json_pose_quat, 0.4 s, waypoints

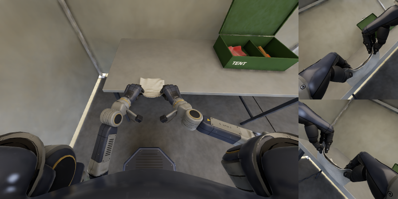R 452 -78 115, 60 23 -77, 71 28 64, 0, tips 15 38 125, 21 51 126, 4 50 126, -13 47 121, -28 49 109. L 454 45 116, 58 -27 -77, -69 33 -64, 0, tips 15 -39 125, 21 -52 126, 4 -50 126, -13 -47 122, -28 -49 109. Base. Head 0 57. Camera 102 -1 583, 54 0 -84, 0 -100 0
{"right": {"position": [0.452, -0.078, 0.115], "rotation": [0.195, 0.532, 0.774, 0.281], "gripper": 0.000, "thumb": [0.015, 0.038, 0.125], "index": [0.021, 0.051, 0.126], "middle": [0.004, 0.050, 0.126], "ring": [-0.013, 0.047, 0.121], "little": [-0.028, 0.049, 0.109]}, "left": {"position": [0.454, 0.045, 0.116], "rotation": [0.183, -0.503, 0.794, -0.289], "gripper": 0.000, "thumb": [0.015, -0.039, 0.125], "index": [0.021, -0.052, 0.126], "middle": [0.004, -0.050, 0.126], "ring": [-0.013, -0.047, 0.122], "little": [-0.028, -0.049, 0.109]}, "base": [0.000, 0.000, 0.000], "head": [0.000, 0.996]}

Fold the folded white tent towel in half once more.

{"right": {"position": [0.459, -0.079, 0.120], "rotation": [0.185, 0.536, 0.777, 0.274], "thumb": [0.017, 0.061, 0.117], "index": [0.020, 0.038, 0.121], "middle": [0.005, 0.043, 0.122]}, "left": {"position": [0.460, 0.045, 0.119], "rotation": [0.172, -0.507, 0.796, -0.283], "thumb": [0.018, -0.060, 0.117], "index": [0.020, -0.037, 0.120], "middle": [0.005, -0.043, 0.123], "ring": [-0.013, -0.048, 0.122]}, "head": [0.003, 0.994]}
